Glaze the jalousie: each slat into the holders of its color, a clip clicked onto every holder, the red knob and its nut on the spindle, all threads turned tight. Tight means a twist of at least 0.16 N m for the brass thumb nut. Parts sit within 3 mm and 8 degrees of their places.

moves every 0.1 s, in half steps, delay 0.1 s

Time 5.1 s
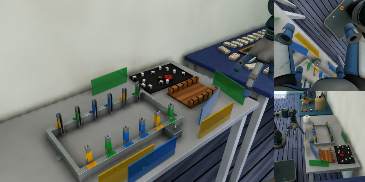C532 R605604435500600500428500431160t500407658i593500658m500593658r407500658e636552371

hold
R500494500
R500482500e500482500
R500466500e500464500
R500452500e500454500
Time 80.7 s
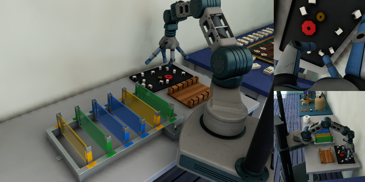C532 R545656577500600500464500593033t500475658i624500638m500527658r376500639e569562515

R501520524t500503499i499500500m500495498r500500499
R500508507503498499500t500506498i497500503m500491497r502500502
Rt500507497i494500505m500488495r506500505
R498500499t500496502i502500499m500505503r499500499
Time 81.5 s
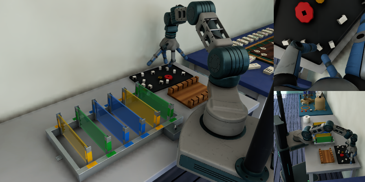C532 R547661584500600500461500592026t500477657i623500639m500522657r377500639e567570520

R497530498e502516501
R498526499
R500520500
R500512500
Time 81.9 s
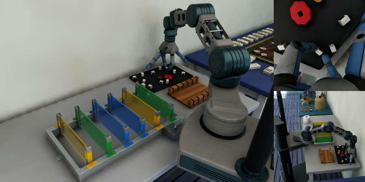C532 R546666583500600500463500593028t500476657i624500638m500524657r376500639e567573520

R500508500
R500508500
hold
hold
R500504500t500510500m500491500
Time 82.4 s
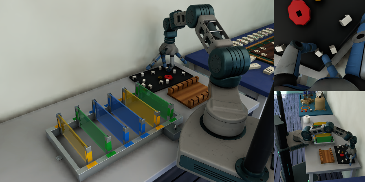C532 R546667583500600500463500593028t500476657i624500638m500523657r376500638e567573521

R500500500t500510495i498500501m500484492r502500502
R500498500t500522488i496500504m500467480r506500505
Rt500528480i493500506m500459467r507500506
R501498498t500527483i493500505m500462471r507500506
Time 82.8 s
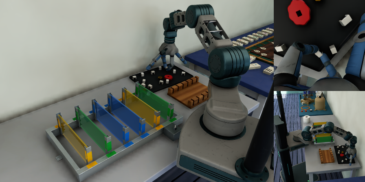C532 R546667583500600500463500593013t500483655i622500640m500515655r378500640e567573521

R500498500i493500505r507500505
R500484500i493500505r507500505
R499466497t500525484i493500505m500462470r507500505
R493454481500494500500i493500505r507500505
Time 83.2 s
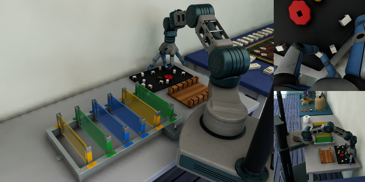C532 R546666583500600500463500593011t500485654i614500646m500515655r387500647e567572520

R486450463501486498500i493500505m500461469r507500505
R474450441501480498500i493500504r505500503
R465452424501476498500i493500504r501500500
R461456412500472500500
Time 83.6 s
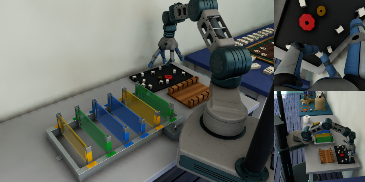C532 R543656576501600501455500589011t500485654i606500652m500515655r394500652e567562514

R458460405498472499500i495500502r501500500e503448436
R458462402499472497500r505500502e503456436
R457464399499470497500
R455464398498470499500i498500501r506500503
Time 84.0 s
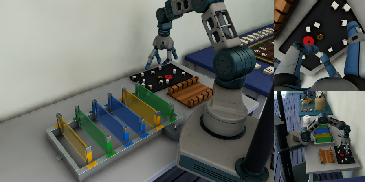C532 R534647557501600502438499578011t500485654i599500655m500515655r396500653e567551500

R454464400498470499500
R454464400499472497500
R455468398501472498500
R455476398500470500500
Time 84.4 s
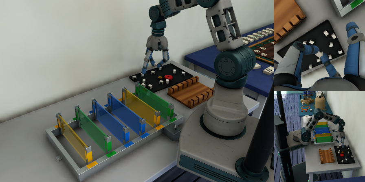C532 R525639536502600503422500563011t500485654i598500656m500515655r402500655e567542486

R455484398498470499500
R454492397499472497500
R453496395501472498500
R455498396500472500500
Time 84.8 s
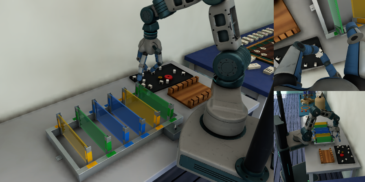C532 R515636514502600505410500545011t500485654i597500656m500515655r402500656e567537476

R457498397500470500500
R454498397500470500500e486504474
R453498395500472500500
R457498397500472500500
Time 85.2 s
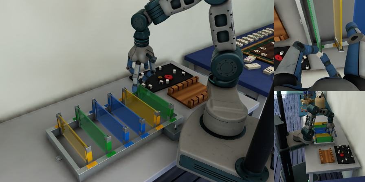C532 R505635492501600506403500524011t500485654i597500656m500515655r402500656e565536469

R455500396500470500500
R455500396501470498500
R455498396500472500500
R455498396500472500500
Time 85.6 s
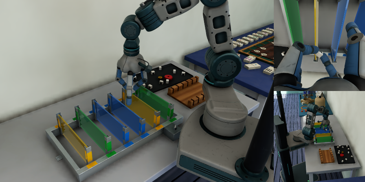C532 R495635470500600508400500503011t500485654i597500656m500515655r402500656e559536463

R455500396500470500500
R455500396502470501500
R454500397502472501500
R455502396502472501500
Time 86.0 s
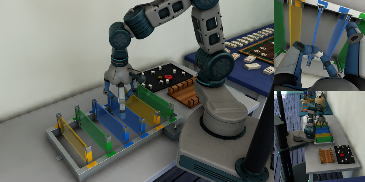C532 R485635448499600509402500482011t500485654i597500656m500515655r402500656e549537457

R455502396500470500500
R455502396500470500500t500524485m500461468r501500500
R455502398501472503500e450524447
R458504402501472503500
